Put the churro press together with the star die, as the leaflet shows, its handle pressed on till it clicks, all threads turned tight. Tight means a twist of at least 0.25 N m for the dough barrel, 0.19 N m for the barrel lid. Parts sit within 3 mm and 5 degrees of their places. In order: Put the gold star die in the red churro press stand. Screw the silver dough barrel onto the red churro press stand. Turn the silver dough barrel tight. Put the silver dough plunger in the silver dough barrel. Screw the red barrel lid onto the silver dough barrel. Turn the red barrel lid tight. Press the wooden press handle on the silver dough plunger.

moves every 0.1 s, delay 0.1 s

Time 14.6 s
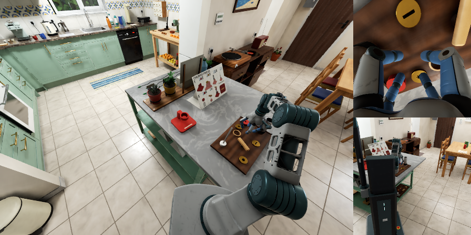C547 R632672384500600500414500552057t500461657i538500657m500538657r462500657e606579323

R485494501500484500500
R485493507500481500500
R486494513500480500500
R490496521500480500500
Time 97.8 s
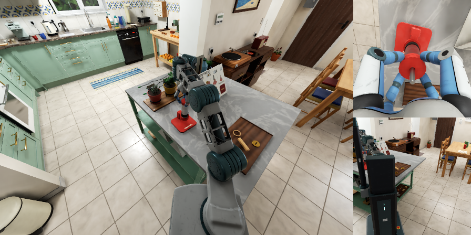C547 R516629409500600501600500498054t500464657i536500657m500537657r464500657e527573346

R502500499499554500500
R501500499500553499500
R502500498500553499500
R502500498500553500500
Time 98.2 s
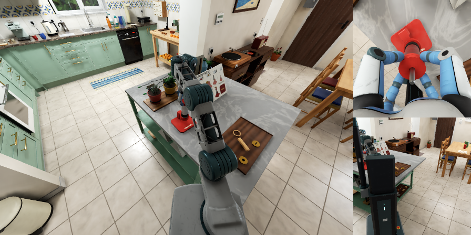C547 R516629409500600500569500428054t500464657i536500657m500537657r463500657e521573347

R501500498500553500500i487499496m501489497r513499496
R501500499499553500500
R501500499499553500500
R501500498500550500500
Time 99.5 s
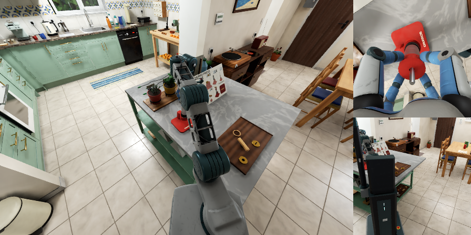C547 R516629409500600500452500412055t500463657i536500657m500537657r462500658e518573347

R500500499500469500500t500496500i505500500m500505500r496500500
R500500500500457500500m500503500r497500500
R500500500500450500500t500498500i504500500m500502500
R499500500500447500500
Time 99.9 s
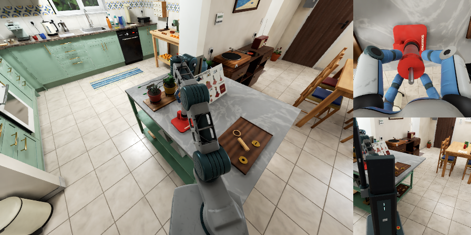C547 R516629409500600500492500400064t500458657i541500657m500542657r458500658e519572347

R499500500500447500500t500499500m500501500
R500500500500448500500m500501500
R501500500500448500500
R501500500500448500500e511501500
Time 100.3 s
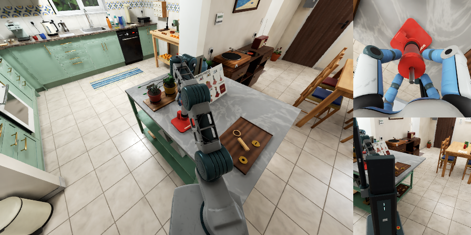C547 R516629409501600500563500423066t500457657i543500657m500543657r457500658e519573347

R500500500500448501500
R501500500499448501500
R500500500500448500500
R499499499500448500500
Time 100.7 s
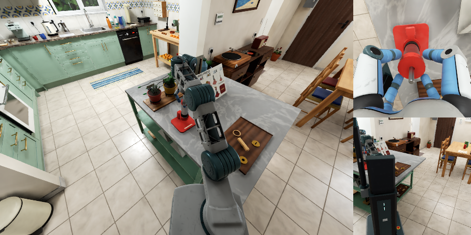C547 R516629409500600500599500488067t500457657i543500657m500543657r457500658e524573347

R501499500500448500500
R501500500500448501500
R500500500500448501500
R500499500500448500500
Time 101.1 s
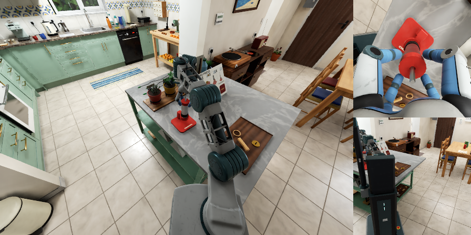C547 R516629409500600501580499561067t500457657i543500657m500543657r457500658e530573345

R500499500500448500500
R500500500499448500500
R501500501499449501500
R500499501500449501500
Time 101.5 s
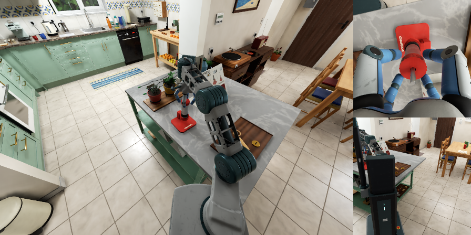C547 R516629409501600500515500599067t500457657i543500657m500543657r457500658e535572343

R500499500500449501500
R500499500500448501500
R500499500500448500500
R501499501500449500500e512505502
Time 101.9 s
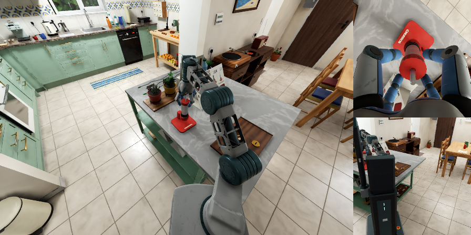C547 R516629409500600500442500582067t500457657i543500657m500543657r457500658e540573342

R499498500500449501500e510514506
R501499501500449500500e507518507
R501500501500460500500
R499501500500480501500e499504501
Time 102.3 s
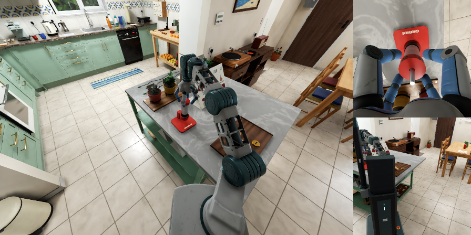C547 R516628409500600500402500519067t500457657i543500657m500543657r457500658e544576344

hold
R501500500500500500500
hold
hold
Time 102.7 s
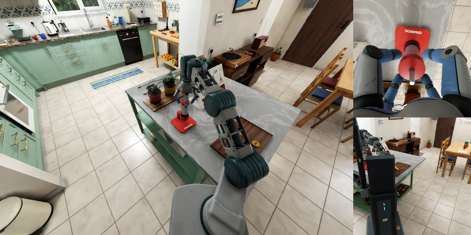C547 R516629409500600500400500501067t500457657i543500657m500543657r457500658e544578344

Rt500504500i495500500m500495500r506500499
R500499500500501500500
R500500500500502500500r506500499
R500500500500504500500t500504501i495500500m500495500r505500500
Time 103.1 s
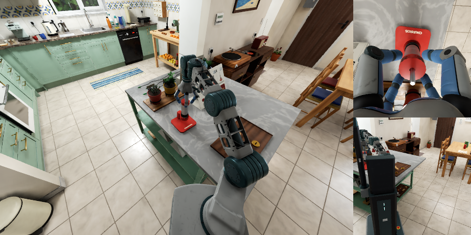C547 R516629409500600500400500502061t500460657i540500657m500540657r460500657e544577344

R500500499500513500500m500501500r499500500
R500500499500524500500t500504500i496500500m500501500r499500500
R500500500500538500500t500506500i501500500
R500500500500549500500
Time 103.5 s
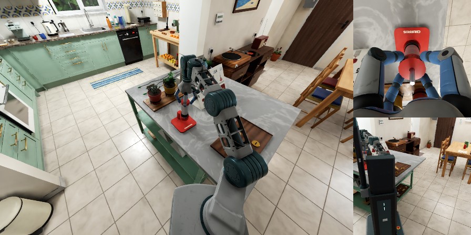C547 R516629409500600500402500521057t500464658i536500657m500540658r461500658e544576343

R500500500500554500500t500502499i496500499m500496499r504500499
R499501500500555500500t500504497i488500496m500490497r510500497
R499501501500555500500t500508496i484500495m500483495r515500495
R500500501500555499500t500509497i484500495
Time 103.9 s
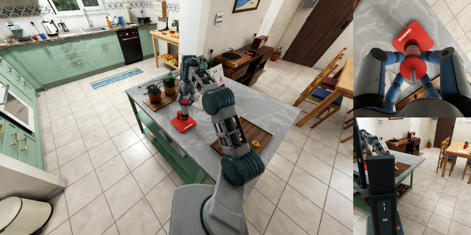C547 R516629409499600500443500582054t500466657i536500657m500539657r463500657e541574343

R500500501500555499500t500509497r513500496
R501500501500555499500
R501500501501555500500
R501500501501556499500
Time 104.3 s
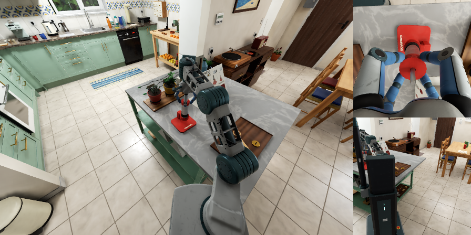C547 R516629409499600500520500598053t500466657i536500657m500538657r464500657e535573344

R502500500500556499500
R502500500500555500500
R502500500500555500500
R503500500499555499500
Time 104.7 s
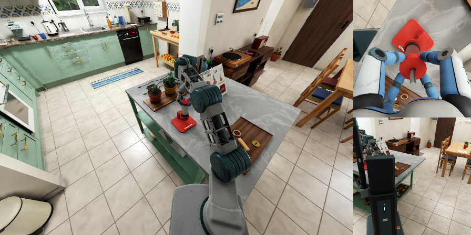C547 R516629409499600501590500544052t500466657i536500657m500538657r464500657e528574346

R503500500499556499500
R503500499500556499500
R503500499500555500500
R503500499500554500500
